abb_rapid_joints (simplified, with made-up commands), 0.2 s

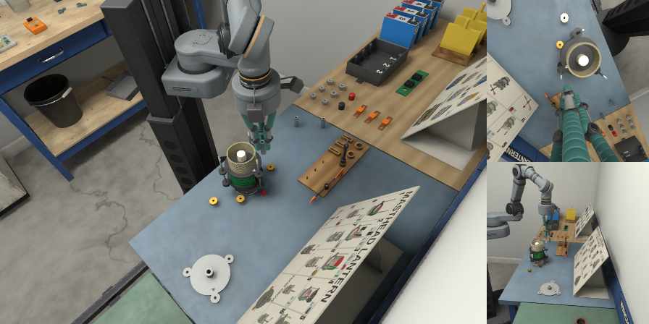R joints 10 55 15 100 -21 76 23, 353 -336 1056, 0 0 -100, -94 34 0, 12. Torso joints 775. Base. Camera 512 -845 1667, -25 57 -78, 96 25 -12
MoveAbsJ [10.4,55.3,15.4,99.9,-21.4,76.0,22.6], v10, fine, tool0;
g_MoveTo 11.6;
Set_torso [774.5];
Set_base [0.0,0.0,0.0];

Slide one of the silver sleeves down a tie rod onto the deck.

MoveAbsJ [13.9,53.6,16.1,95.9,-23.1,80.4,19.3], v150, fine, tool0;
g_MoveTo 0.0;
Set_base [0.0,-0.1,0.0];
